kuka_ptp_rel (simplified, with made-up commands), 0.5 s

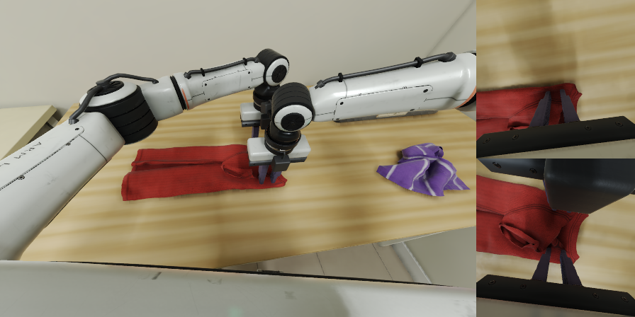R joints 103 25 -108 114 92 -73 78, 392 -70 17, 7 1 -100, 15 -99 0, 24. L joints 84 -3 -84 59 83 -93 -110, 508 -51 17, -4 -1 -100, 15 -99 1, 24. Torso joints 275. Base. Head 3 53. Camera 144 4 436, 61 3 -80, 5 -100 0

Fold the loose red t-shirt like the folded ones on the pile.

R: PTP_REL {A1 0.97, A2 0.57, A3 -0.89, A4 3.33, A5 -0.40, A6 0.77, A7 2.60}
L: PTP_REL {A1 0.12, A2 -0.98, A3 0.08, A4 -3.64, A5 -0.14, A6 0.23, A7 -2.64}
SET_torso({t1 0.9})
